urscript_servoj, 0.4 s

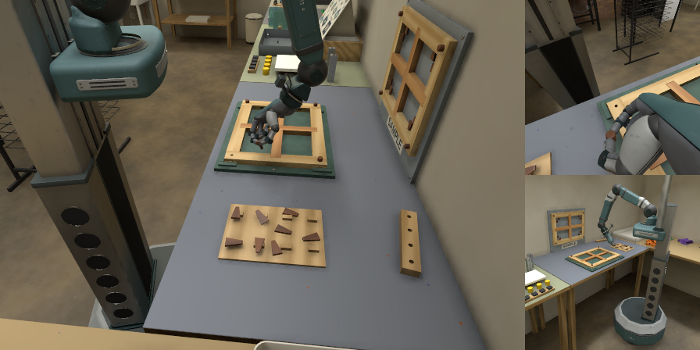R joints 0 58 104 53 -103, 371 -36 897, -35 -59 -73, -50 78 -38, 4, tips 18 33 107, 18 58 108, 6 45 62. Torso joints 781. Base. Camera 255 -753 1366, 14 78 -62, 99 -17 1
servoj([0.0001, 1.0177, 1.8157, 0.9266, -1.8030])
rq_move(246)
set_thumb([0.018, 0.033, 0.107])
set_index([0.018, 0.058, 0.108])
set_middle([0.006, 0.045, 0.062])
set_torso([0.781])
set_base([0.000, 0.000, 0.0000])

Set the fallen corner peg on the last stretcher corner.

servoj([-0.1126, 1.1225, 1.7610, 1.0978, -1.9160])
rq_move(255)
set_thumb([0.017, 0.037, 0.105])
set_index([0.019, 0.052, 0.105])
